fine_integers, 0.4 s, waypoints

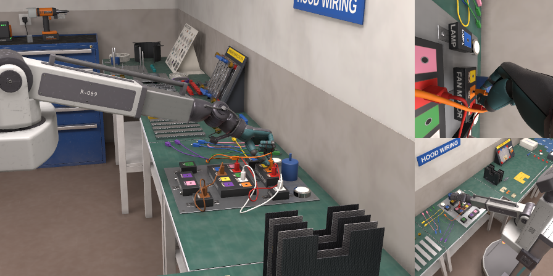R 784 121 66, 41 -53 -74, 80 60 2, 0, tips 15 37 121, 16 60 122, 7 33 70, -8 29 64, -17 31 57. Base. Camera 357 -1375 678, 14 93 -33, 99 -15 0
78385,12119,6582,11042,21769,-4049,0,1524,3721,12098,1611,5953,12175,691,3288,7023,-755,2934,6409,-1703,3060,5687,0,0,0

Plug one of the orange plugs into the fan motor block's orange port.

78318,12017,6503,12420,24441,-2538,0,1656,5013,11704,1811,4451,11775,688,3290,7002,-785,2952,6288,-1616,3058,5802,11,-3,1
